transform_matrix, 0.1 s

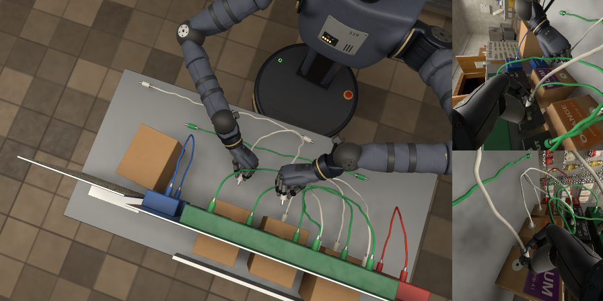R 597 -64 100, 69 12 -71, -17 99 0, 4, tips 17 33 124, 16 60 125, 7 45 63, -10 43 55, -22 42 51. L 600 72 291, 69 12 -71, -17 99 0, 3, tips 18 -34 123, 16 -60 125, 7 -45 63, -10 -43 55, -22 -42 51. Base. Camera 714 -31 1345, -13 -10 -99, -49 87 -2
right matrix: -0.701 -0.167 0.693 0.597 -0.116 0.986 0.120 -0.064 -0.703 0.004 -0.711 0.100; gripper: 0.004; thumb: 0.017 0.033 0.124; index: 0.016 0.060 0.125; middle: 0.007 0.045 0.063; ring: -0.010 0.043 0.055; little: -0.022 0.042 0.051
left matrix: -0.704 -0.172 0.689 0.600 -0.122 0.985 0.122 0.072 -0.700 0.002 -0.714 0.291; gripper: 0.003; thumb: 0.018 -0.034 0.123; index: 0.016 -0.060 0.125; middle: 0.007 -0.045 0.063; ring: -0.010 -0.043 0.055; little: -0.022 -0.042 0.051
base: 0.000 0.000 0.000

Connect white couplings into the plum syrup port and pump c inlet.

right matrix: -0.702 -0.166 0.693 0.617 -0.115 0.986 0.119 -0.061 -0.703 0.003 -0.711 0.084; gripper: 0.000; thumb: 0.019 0.062 0.112; index: 0.021 0.032 0.112; middle: 0.007 0.045 0.064; ring: -0.010 0.044 0.055
left matrix: -0.701 -0.173 0.692 0.636 -0.123 0.985 0.121 0.079 -0.702 -0.001 -0.712 0.270; gripper: 0.000; thumb: 0.018 -0.060 0.112; index: 0.021 -0.033 0.113; little: -0.021 -0.042 0.051
